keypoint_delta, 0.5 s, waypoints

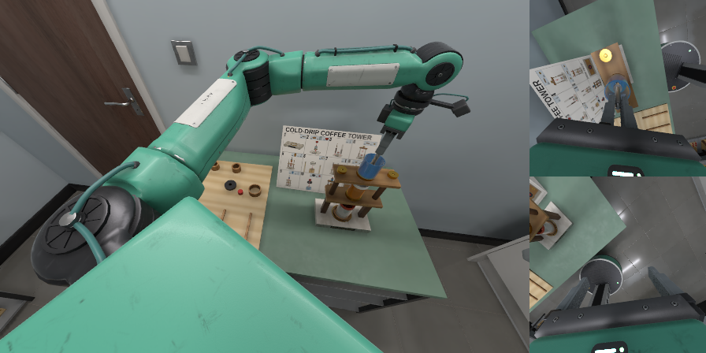R 511 328 67, 0 100 0, 78 0 -62, 110. L 332 340 400, 1 100 -1, -62 0 -78, 11. Base. Head 38 49. Camera 1476, 0 76 65, 100 0 0

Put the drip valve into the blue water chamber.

R500500500500500500500500500 L500508500503500504497500497 B500500500
